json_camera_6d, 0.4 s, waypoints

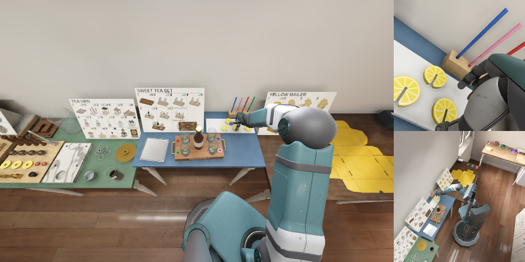R 265 -45 881, -3 51 86, 17 -84 51, 43, tips 15 7 124, 15 86 126, 6 44 74. Base. Head 44 57. Camera 792, 0 -54 -84
{"arm": {"position": [0.265, -0.045, 0.881], "rotation": [-0.985, -0.161, 0.058, 0.168, -0.844, 0.509], "gripper": 0.043, "thumb": [0.015, 0.007, 0.124], "index": [0.015, 0.086, 0.126], "middle": [0.006, 0.044, 0.074]}, "base": [0.000, 0.000, 0.000], "head": [0.775, 1.003]}

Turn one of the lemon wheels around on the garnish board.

{"arm": {"position": [0.279, -0.027, 0.923], "rotation": [-0.990, -0.115, 0.077, 0.138, -0.842, 0.521], "gripper": 0.042, "thumb": [0.015, 0.007, 0.124], "index": [0.015, 0.086, 0.125], "middle": [0.006, 0.044, 0.074]}, "base": [0.000, 0.000, 0.000], "head": [0.775, 1.003]}
